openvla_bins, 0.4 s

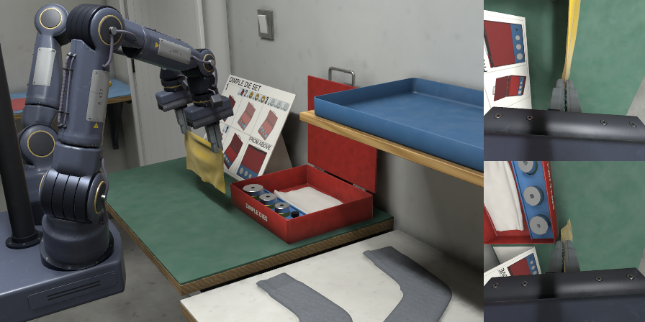R -63 -36 1569, 20 90 38, -86 35 -37, 2. L -159 -92 1745, 20 90 38, -87 34 -37, 2. Base. Camera 1514, -6 -94 -32

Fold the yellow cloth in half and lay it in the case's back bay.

179 141 71 133 130 119 0 179 140 70 133 130 119 0 128 128 128
